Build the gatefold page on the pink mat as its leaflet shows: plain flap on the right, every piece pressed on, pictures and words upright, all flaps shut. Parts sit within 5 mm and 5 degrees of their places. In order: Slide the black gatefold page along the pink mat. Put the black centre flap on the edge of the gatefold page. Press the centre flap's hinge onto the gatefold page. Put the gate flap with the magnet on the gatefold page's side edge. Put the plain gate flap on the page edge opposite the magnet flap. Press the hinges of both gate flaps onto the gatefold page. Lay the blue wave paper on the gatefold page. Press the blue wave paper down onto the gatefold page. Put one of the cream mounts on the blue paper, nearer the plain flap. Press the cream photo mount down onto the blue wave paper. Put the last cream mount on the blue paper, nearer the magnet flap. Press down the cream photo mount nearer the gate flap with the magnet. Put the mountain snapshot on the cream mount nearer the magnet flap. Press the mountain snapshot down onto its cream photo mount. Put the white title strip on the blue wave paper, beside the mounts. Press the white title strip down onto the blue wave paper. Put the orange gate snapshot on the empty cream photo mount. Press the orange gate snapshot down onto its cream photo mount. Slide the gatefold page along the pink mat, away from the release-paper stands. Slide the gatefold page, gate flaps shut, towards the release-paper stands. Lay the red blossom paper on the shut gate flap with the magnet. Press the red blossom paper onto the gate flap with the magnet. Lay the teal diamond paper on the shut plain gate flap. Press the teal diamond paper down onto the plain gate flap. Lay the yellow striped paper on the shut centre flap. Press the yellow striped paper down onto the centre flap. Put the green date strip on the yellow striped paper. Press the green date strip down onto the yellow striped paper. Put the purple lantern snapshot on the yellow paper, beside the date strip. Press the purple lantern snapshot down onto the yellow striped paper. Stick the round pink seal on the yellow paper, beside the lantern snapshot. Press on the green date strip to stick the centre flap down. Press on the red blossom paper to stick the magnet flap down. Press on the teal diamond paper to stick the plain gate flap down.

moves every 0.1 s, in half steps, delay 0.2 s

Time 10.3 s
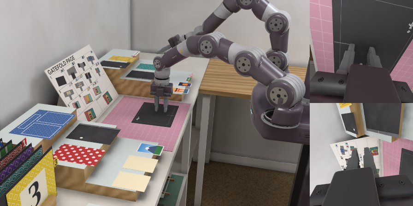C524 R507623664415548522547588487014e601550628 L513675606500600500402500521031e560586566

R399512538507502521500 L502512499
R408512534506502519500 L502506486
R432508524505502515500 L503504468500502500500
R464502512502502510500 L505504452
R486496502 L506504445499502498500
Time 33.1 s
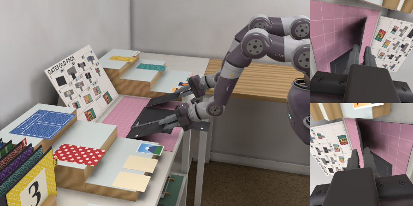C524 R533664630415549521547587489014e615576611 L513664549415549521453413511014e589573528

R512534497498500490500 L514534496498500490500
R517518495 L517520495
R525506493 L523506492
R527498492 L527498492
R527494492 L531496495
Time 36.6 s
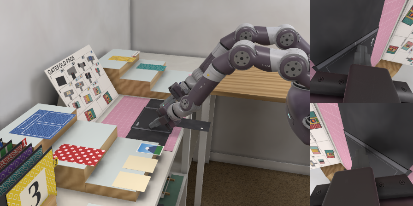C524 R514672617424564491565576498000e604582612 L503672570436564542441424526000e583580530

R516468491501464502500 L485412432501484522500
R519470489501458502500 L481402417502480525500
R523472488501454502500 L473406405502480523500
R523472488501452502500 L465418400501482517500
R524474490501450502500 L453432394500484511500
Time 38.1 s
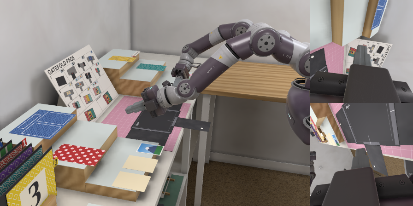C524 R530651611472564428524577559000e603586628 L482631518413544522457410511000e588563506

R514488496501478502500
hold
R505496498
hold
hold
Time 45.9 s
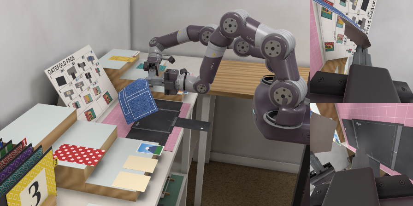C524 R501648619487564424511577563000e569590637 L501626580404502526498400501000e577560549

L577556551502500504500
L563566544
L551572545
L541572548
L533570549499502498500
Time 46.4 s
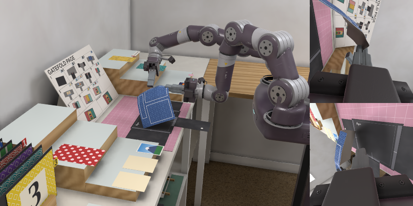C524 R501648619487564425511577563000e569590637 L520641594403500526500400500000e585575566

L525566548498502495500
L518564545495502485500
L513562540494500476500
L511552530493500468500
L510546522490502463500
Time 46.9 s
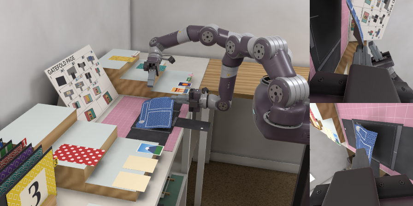C524 R501648619487564425511577563000e569590637 L525659606404509526491400503000e590588576

L506538515489502461500
L506530508491500465500
L504520505493500475500
L503510503497502484500
L502502499499502492500
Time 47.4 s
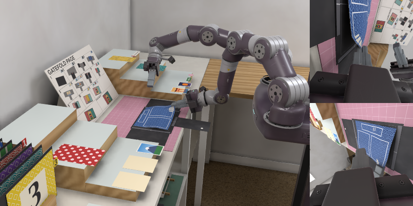C524 R501648619487564424511577563000e569590637 L527669610411538524463408510000e590582576

hold
hold
hold
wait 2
L500498496
hold
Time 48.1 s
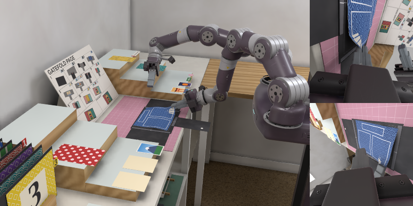C524 R501648619487564424511577563000e569590637 L527670611412542524460409511000e589581575

hold
hold
R505512482 L499500498499496498500
R508528464 L497502497498494496500
R512542447 L498504496499496492500
R515550439 L498508496499496487500
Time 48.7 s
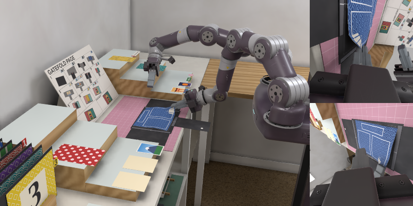C524 R502650617487564424511577563000e569589635 L526670610412543522459410511000e589581575

R516554432 L501510497497498484500
R515554434 L501510497496500486500
R515554439 L501504497499500492500
R514552448
R513546459
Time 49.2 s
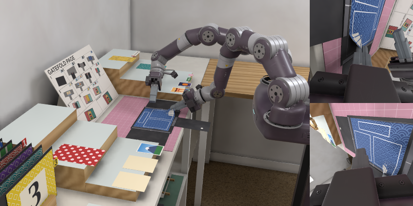C524 R505664601487564424510577563000e567589628 L526673610417552520449415512000e588579574

R509540472
R506530484
R503522492500502500500
R501516497
R502512499
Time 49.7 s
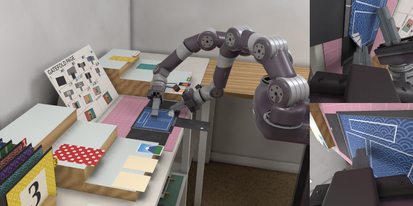C524 R506675593487564424510577563000e566594625 L526673610417553520449415512000e588579574

R502508499
R502508499502500499500 L502500499
hold
hold
hold
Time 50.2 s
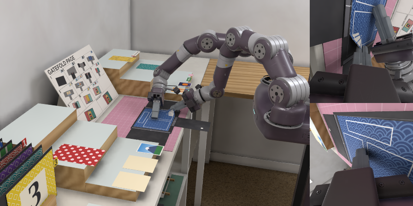C524 R506676593487564424510577563000e565595625 L526673610417553520449415512000e587579574

L502498499499500498514
hold
hold
hold
L507498497
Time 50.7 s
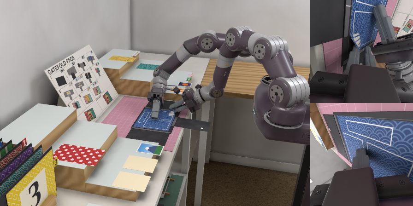C524 R506676593487563424511577563000e565595625 L526673610418553520448415512014e587579574

L515498494
L523498492
L531500491499500498500
L536494486
L535480480500500496500
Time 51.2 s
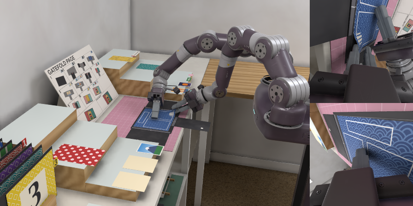C524 R506676593487563424510577563000e565595625 L530673609418554520448416513014e590578575

R502498499 L532468477
R502482499 L525464478499500498500
R483474505502506499500 L513468475
R452480515502518499500 L500476470
R446502517500520500500 L486478449501498502500
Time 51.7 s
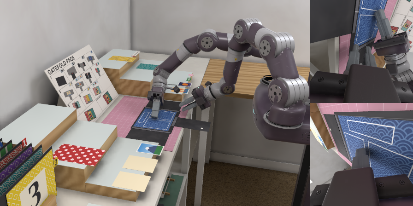C524 R505673594486564424512577563000e566593625 L537666604419555520446417513014e595569571

R467520510 L472472423500498504500
R492522501 L465466402501500508500
R501510497 L462460390501500508500
R503494497 L461458386501500508500
R503482497 L460460384501498508500
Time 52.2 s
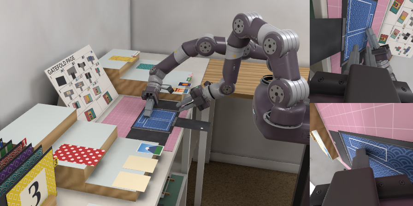C524 R498676596479564426517577561000e565599626 L530659584417552521449415512014e589562558

R496476476502508499500 L464464383501498508500
R484486435502518499500 L470468382501500508500
R485502426500518500500 L476476377501500508500
R491518456500512500500 L482482375501498508500
R498522490 L485486376501498508500
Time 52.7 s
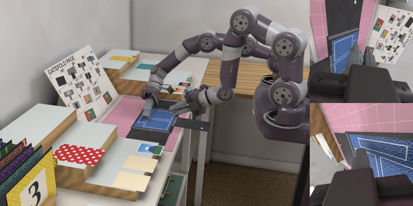C524 R495673586473564428523577560000e564593619 L522650553414546522455411511014e582555536

R501512502 L487486377501498508500
R502496504 L488486379501498508500
R503482501 L490488378501498508500
R522476495500504500500 L499488378501498508500
R561482484501514502500 L517488381501500508500
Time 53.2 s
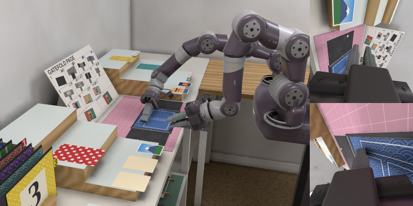C524 R495675585471564429524577559000e564594618 L518647521411540522461408509014e578555509

R572502484500516500500 L538492389501500506500
R547518492 L557492392501500506500
R513522499 L564494402501500508500
R501514502 L564496408
R501496502 L554496424501500506500
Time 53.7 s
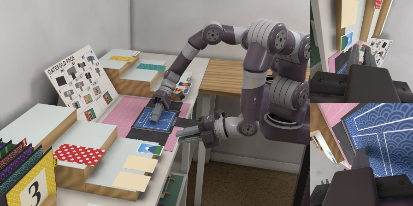C524 R505676582465564431529577557000e568585616 L529645492409534523467406508014e588557483

R503482501 L539498445
R524476496 L522498471
R564484487 L510498489500498500500
R572502486 L504498498
R542518492
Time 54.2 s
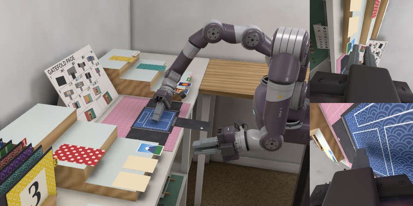C524 R511673581465564431529577557000e570579616 L538644479408531523470405508014e596558473

R514522496
R500514500
R501496502
R503482501502500499500
R509476525
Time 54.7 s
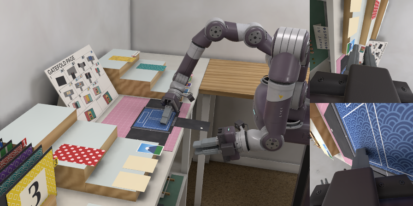C524 R516676579466564431529577557000e571579615 L538645479408531523470405507014e596558473

R518484566
R520502574
R512520543
R505522511
hold
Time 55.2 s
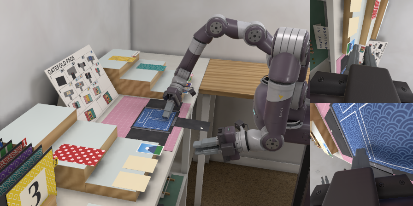C524 R519675591466564431529577557000e573578623 L538644479408531523470405507014e596558473

R502496499
R502482499
R506476524
R518484566
R520502576
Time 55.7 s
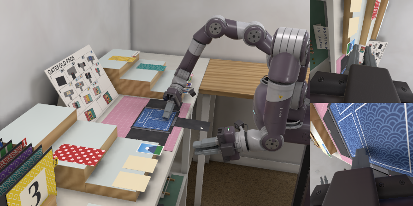C524 R519673592466565432529576558000e573577624 L538645479408531523470405507014e596558473

R513520545
R503522512
R502512499
R502496499
R502482499
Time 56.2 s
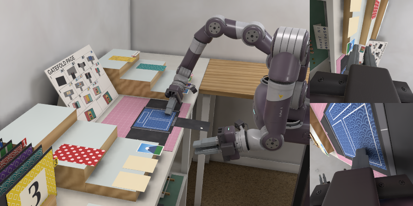C524 R521676602466564431529577557000e574579631 L538644479408531523470405507014e596558473

R478478505
R439486516
R433504516
R461520511
R490520502
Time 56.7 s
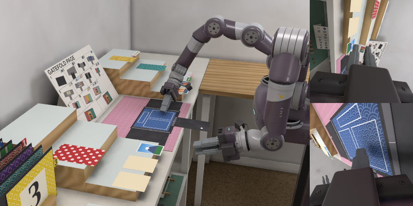C524 R512673604466565432529576558000e572582630 L538645479408531523470405507014e596558473

R503510501
R503496501
R503482501
R480476504500506500500
R441484515500514500500
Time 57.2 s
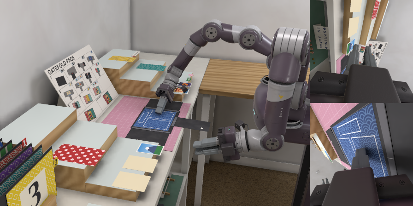C524 R510674605466565432529576558000e571583631 L538645479408531523470405507014e596558473

R436504517500516500500
R464522512
R491522504
R501510502
R503504501501502502500
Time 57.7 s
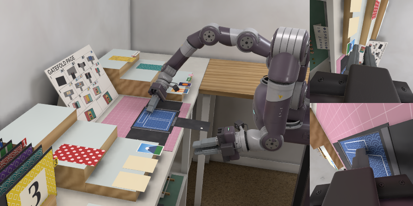C524 R500676607461564435534576555000e569589630 L538645479408531523470405507014e596558473

hold
hold
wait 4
L502498504
hold
hold
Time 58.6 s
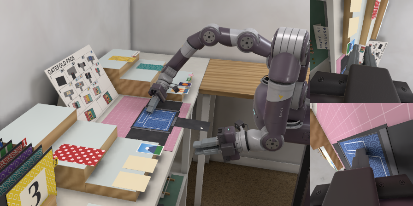C524 R500676607459564435534577555000e569589630 L538645479408531523470405507014e596558473

hold
R503488501
R503472503
R510464509498508501500
R523462518495516504500
R541446532492530508500
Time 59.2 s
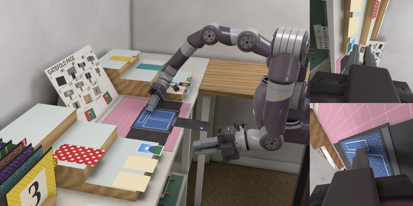C524 R500672608459564435534577554000e570585630 L538645480408531523470405507014e596558473

R556428547491540510500
R565418559490548511500
R566414565490552511500
R555420576491548510500 L503498501
R540432590493542510500
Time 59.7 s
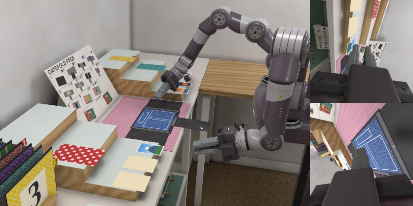C524 R512656619434555449543583535000e586563633 L538644480408531523470405507014e596558473

R516448606495534509500
R499458621495530509500
R489464629497526508500
R488466632500526509500
R489466634500526509500
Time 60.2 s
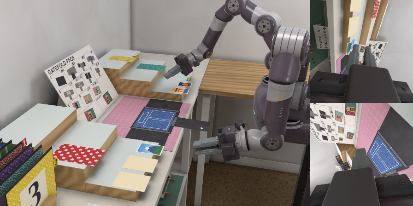C524 R518641645416547471544588516000e598556640 L538644480408531523470405507014e596558473

R489464634500526509500
R487466635501526508500
R487466635501528508500
R489466634500528509500
R492466635500528509500
